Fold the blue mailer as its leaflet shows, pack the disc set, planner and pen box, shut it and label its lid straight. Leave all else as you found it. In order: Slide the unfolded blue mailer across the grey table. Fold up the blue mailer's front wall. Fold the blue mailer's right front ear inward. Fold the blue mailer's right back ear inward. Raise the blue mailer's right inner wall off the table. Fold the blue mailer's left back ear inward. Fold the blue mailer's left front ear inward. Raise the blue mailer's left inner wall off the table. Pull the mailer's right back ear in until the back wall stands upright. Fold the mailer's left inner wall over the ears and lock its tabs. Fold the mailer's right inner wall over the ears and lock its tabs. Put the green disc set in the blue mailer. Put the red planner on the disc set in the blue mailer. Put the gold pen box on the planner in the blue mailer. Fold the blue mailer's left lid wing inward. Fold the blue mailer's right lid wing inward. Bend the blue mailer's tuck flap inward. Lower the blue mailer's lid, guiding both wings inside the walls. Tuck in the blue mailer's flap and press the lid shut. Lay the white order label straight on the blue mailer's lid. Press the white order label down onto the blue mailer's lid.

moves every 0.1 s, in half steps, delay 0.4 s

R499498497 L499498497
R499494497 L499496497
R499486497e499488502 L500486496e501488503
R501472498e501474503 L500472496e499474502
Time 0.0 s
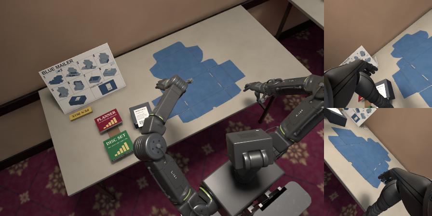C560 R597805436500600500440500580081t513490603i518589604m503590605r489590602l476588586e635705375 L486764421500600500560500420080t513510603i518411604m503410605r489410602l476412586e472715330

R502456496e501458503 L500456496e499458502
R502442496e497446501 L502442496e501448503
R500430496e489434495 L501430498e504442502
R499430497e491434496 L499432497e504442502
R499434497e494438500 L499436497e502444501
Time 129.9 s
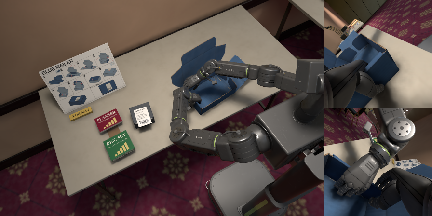C560 R516817457487599507408491462029t513518605i518563606m503558604r490561602l477562592e605757433 L521835440493600496412491452005t512468603i517449604m504451604r489452601l476451592e501770363

R506492500501498492500m500508504 L499504497500498500500t500495499r501502499
R506496500m499507502 L500506496500496500500r500502499
R504504500i500497499 L500508496501490498500i500503499
R505514498i500496499 L498512495501486498500t500495498m500503499
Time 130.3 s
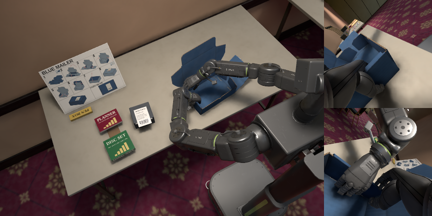C560 R516817457488599508408492462030t513518605i518563607m504558604r490561602l477562592e605755434 L521835440493600495412492453005t512468603i517449604m504451605r489452601l476451592e501770363

R505522498i500495499 L498516495502484496500
R504528500i500494499m500505501 L497520497502484496500
R504530500i500493498 L497520497502486496500
R504530500i500492498 L497520497501488498500
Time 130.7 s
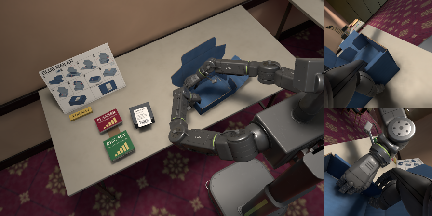C560 R517816458491599509408495461032t513518605i518564607m503562606r490561602l477562592e606754435 L521835440493600496413492451005t513468604i517450604m504451605r490452601l476451592e501770362

Ri499492498
R506530500i499491499 Lt502494499i501500500m500502500r500502499
Ri499490499m501506503 Lt502492498i500499500m500501500r500500501
Ri500489499 L495518496
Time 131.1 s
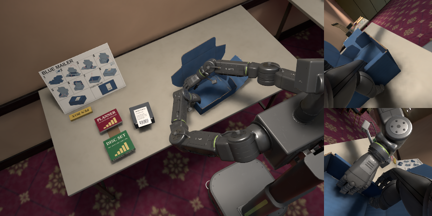C560 R516817458489599509408493461032t513518605i518564606m503561605r490561602l477562592e604754434 L521836440495600497417494444005t512469603i517451604m503451604r489452601l476451592e501771361

hold
Ri499488500
R506528500i499487500m502507504
R506524500503498493500i499487499
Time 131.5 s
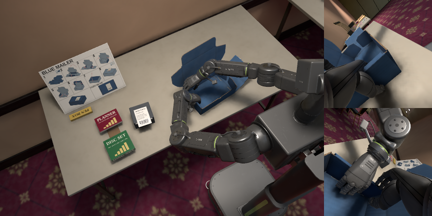C560 R516817458488599508408492461031t513518605i518564605m503560604r490561602l477562592e604755433 L521836440495600497419494442006t512469604i517450604m503451604r489450602l476451592e501771360

R506518502i499486498 Lr500502499l501501500
R504504502508494492500
R504490502508492492500i499485498
R504486502508492492500i499485497m501508502
Ri500485497
R503500499503496497500i500494498m500501500
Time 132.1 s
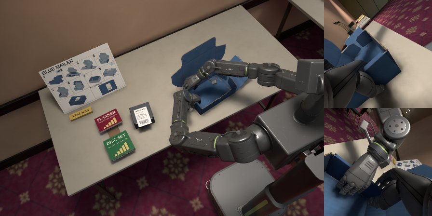C560 R516817458488599509409492460031t513518605i518563606m503559605r490561602l477562592e604755434 L521836440495600497419494442006t512469604i517450604m503451604r489450602l476451592e501771360

R501512498i501507501m499495498
R499520497i501510502m499494498
R499526497i500509501
R500526500
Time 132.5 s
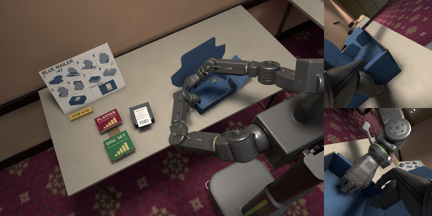C560 R517815458491599512410497457028t513518605i517550604m504566608r490561602l477562592e605753435 L521836441495600498419494442006t513469604i517450604m503451604r489451602l477451592e501771359

R502530501i500504501
R500530500i500506502
R499526497i501506501
Ri501507501m500505502
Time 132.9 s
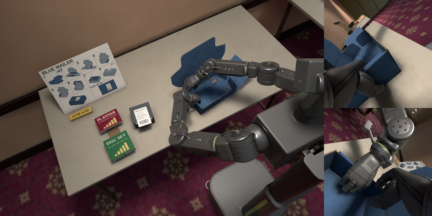C560 R517817458491599512410497456028t513518605i518557605m503560605r490561602l477562592e604754434 L521836440495600498419495442006t513469604i517450604m503451604r489450602l477451592e501771359

Ri501508501m500506502
Rm500506502
R501520498i501508501m500506502
Ri501508501m500506503
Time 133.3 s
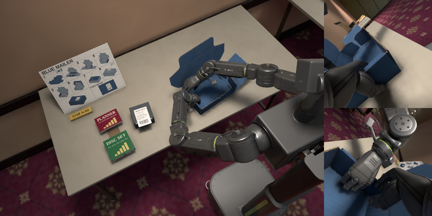C560 R517819458489599512410496456026t513518605i517557605m503557604r490561602l477562592e602754432 L521836440496600498419495442006t512469603i517450604m503450604r489450602l477451592e501771359

Ri501508501m500507503
Ri501509501
R501516498
R501510498
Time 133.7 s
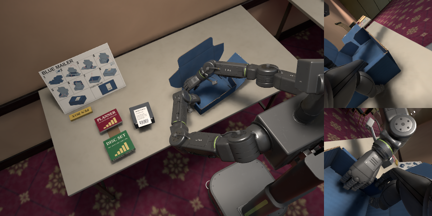C560 R517819458488599512410495456027t513518605i517558605m503558604r490561602l477562592e602755432 L521836440496600498419496441006t512469603i517450604m503450604r489450602l477451592e501771359

R499498497m500507503
R499486497i501508500
R499472497
R502456496m500505501
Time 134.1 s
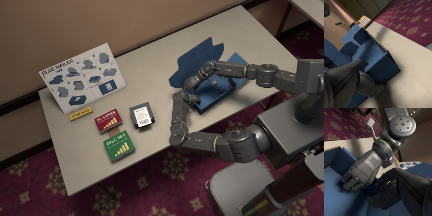C560 R517819458488599512410495456029t513518605i518559605m504559605r490561602l477562592e602755432 L521836440497600498419496441006t512469603i517450604m503450605r489450602l477451592e501771359

R517438501500502500500
R540430508498504504500i500500501m500497498
R574432515495508507500i499495500m500495498 Lr500501500
R600442520494510508500t500496500i499498500m500500498r500504500l500504500
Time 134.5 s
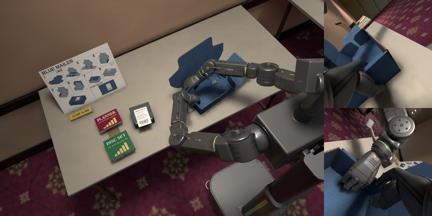C560 R517818458490599512410497456032t513518605i518562605m504564607r490561602l477562592e604754434 L520836440496600498419496442006t513469603i517450604m503451604r489451602l477451592e501771359

R619452525492510510500t500490500i499505499m500508499r500510500l500510500
R626460530492510510500t500485500i500512500m500514500r500515500l500514499
R627468537491510511500i500511500l500511499
R629476544491512511500
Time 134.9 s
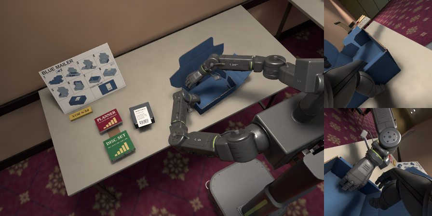C560 R521808459489599513410496458033t513518605i518565606m504563606r490561602l477562592e614751442 L521836440495600498419495442006t513469604i517450604m503451604r489451602l477451592e501771359

R628484553491512511500t500497500
R625494558491512511500
R624498562493512512500
R623502564493512512500
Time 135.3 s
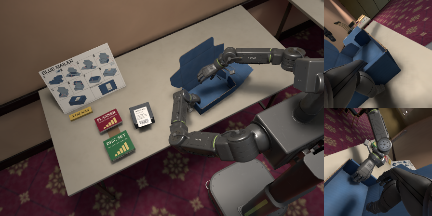C560 R540801463484598510408489463057t513505605i518574606m504574606r490575603l477577591e638750451 L521836440495600498419495442006t513469604i517450604m503451604r489451602l477451592e501771359

R620502565494512510500
R620502565494510510500
R620504565494510510500
R621504563492512510500
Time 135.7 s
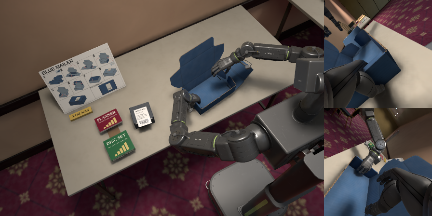C560 R562799473477597506406480471062t513502605i518576606m504576606r490577602l478577591e662751450 L521836440495600498419494442006t513469604i517450604m503451604r489451602l477451592e501771359

R621504563494512510500
R620502565494512510500
R619504564493512512500
R617508563493512512500
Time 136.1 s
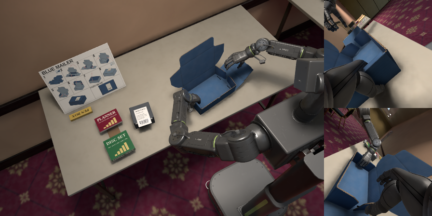C560 R581799483472596504406473477062t513502605i518576606m504576606r490577602l478577591e675752446 L521836440495600498419494442006t513469604i517450604m503451604r489451602l477451592e501771359

R615524558493512512500
R606544552493514512500
R584574537492514514500
R561602521492514514500
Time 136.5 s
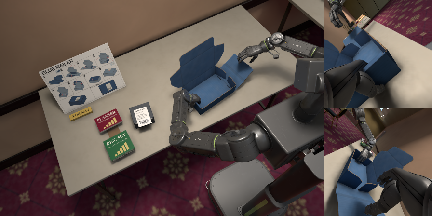C560 R600800493466594503407467485062t513502605i518576606m504576606r490577602l478577591e682752442 L521836440495600498419494442006t513469604i517450604m503451604r489451602l477451592e501771359

R536618506493514512500
R519620497494512510500
R508602492495510507500
R503576493496508505500
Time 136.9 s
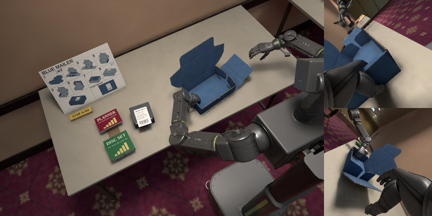C560 R616807501459591501409459493062t513502605i518576606m504576606r490577602l478577591e681757440 L521836440495600497419494442006t513469604i517450604m503451604r489451602l477451592e501771359

R500544494
hold
hold
R498502499
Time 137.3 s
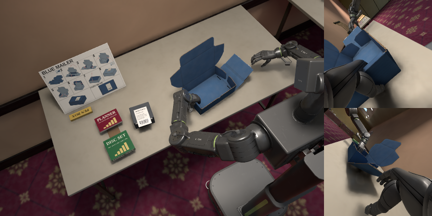C560 R620823502453588501412453499062t513502605i518576606m504576606r490577602l478576591e674763440 L521836440495600497419494442006t513469604i517450604m503451604r489451602l477451592e501771359

hold
hold
hold
hold
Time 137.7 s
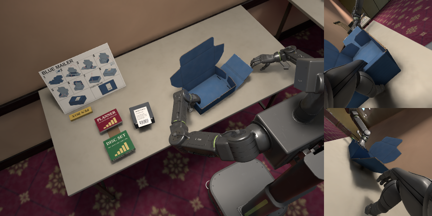C560 R620828501452588501412452502062t513502605i518576606m504576606r490577602l478576591e670766440 L521836440495600498419494442006t513469604i517450604m503451604r489451602l477451592e501771359

hold
R496500498
R494500500
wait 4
R502498496 B500499502
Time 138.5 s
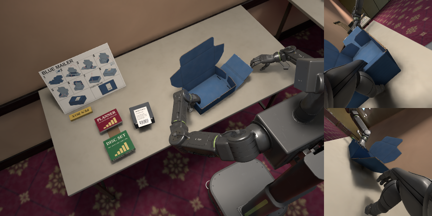C560 R619829501452588501412452502062t513502605i518576606m504576606r490577602l478576591e669766440 L521836440495600497419494442006t513469604i517450604m503451604r489451602l477451592e501771359

R503498493500502500500 L500514496497500497500m500501500 B501497504
R507498488 L500514494497502497500 B502494507
R511500483500504500500 L502514494499504497500 B503492510
R515500478500506500500 L502514494498506499500 B504490513
R518500473500508500500 L502514494498506499500 B505488514
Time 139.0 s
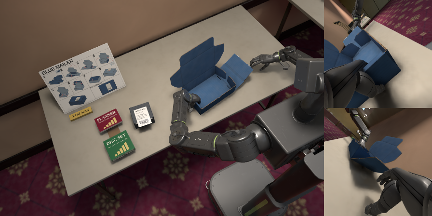C560 R619829501453588501412453502062t513502605i518576606m504576606r490577602l478576591e669766440 L521836440495600498419494442006t513469604i517450604m503451604r489451602l477451592e501771359

R519500469500508500500 L502514494496506498500 B505487516
R523500466500508500500 L504514495497508497500 B505486517
R523498464500508500500 L504514495497508497500 B506486518
R523498464500510500500 L505514493497508497500 B506485518
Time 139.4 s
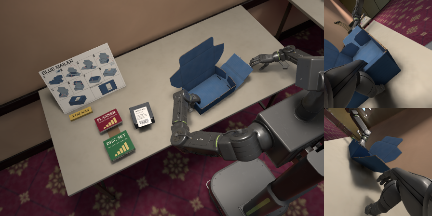C560 R619829502453588500412453501062t513502605i518576606m504576606r490577602l478576591e677766442 L521836440495600498419494441006t512469604i517450604m503451604r489451602l477451592e504771359

R521498465500510500500 L502514494497508497500 B506486517
R523500466500508500500 L502514494499508497500 B505487516
R520498467500508500500 L502514494499508497500 B505488515
R517500470500506500500 L502514494497506497500 B504489513
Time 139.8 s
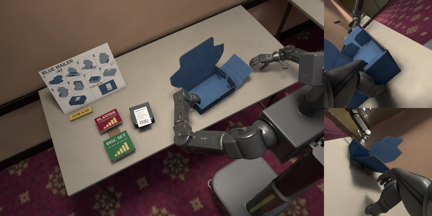C560 R619829502453588500412453501062t513502605i518576606m504576606r490577602l478576591e684766445 L521836440495600497419494441006t513469604i517450604m503451604r489451602l477451592e506771359

R514500476500506500500 L502514494497506497500 B503491511
R512500481 B502493508
R508498486500504500500 B502495506
R504498491
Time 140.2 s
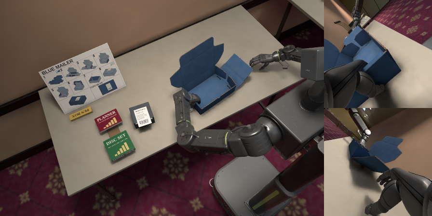C560 R619829502453588501412453501062t513502605i518576606m504576606r490577602l478576591e691764449 L521836440495600498419494441006t513469604i517450604m503451604r489451602l477451592e510771360

hold
hold
hold
hold
